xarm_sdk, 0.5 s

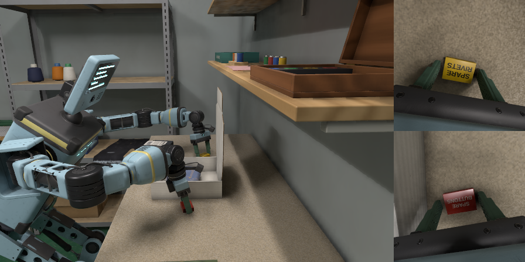R 618 -206 16, 23 7 -97, 26 -97 -1, 70. L 702 319 16, 16 -18 -97, -74 -67 0, 72. Base. Camera 650 -1147 561, 1 96 -27, 100 -2 -1
right.set_servo_cartesian([617.9, -206.4, 15.5, -179.7, -13.7, 14.8])
right.set_gripper_position(539)
left.set_servo_cartesian([701.6, 319.5, 16.3, 179.9, -14.2, -47.8])
left.set_gripper_position(554)
base.move(0.0, 0.0, 0.0)

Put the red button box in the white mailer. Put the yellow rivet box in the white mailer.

right.set_servo_cartesian([617.5, -206.4, 15.8, -179.7, -13.7, 14.8])
right.set_gripper_position(462)
left.set_servo_cartesian([701.4, 319.6, 16.3, 179.9, -14.2, -47.7])
left.set_gripper_position(476)
base.move(-0.1, -0.2, 0.0)
